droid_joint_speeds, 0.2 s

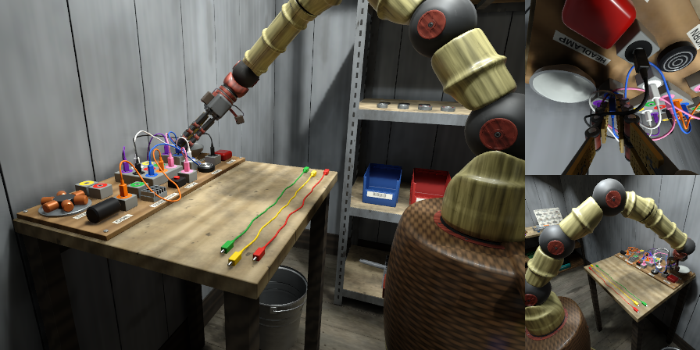R joints 21 37 9 82 61 46 -103, 812 -113 76, 53 47 -71, -65 76 3, 11. Torso joints 84. Base. Camera 191 737 310, 37 -87 -31, -92 -39 0

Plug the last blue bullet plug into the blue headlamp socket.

[0.00, 0.05, 0.03, -0.02, 0.05, -0.03, -0.06, 1.00, 0.000, 0.000, 0.000, 0.00]
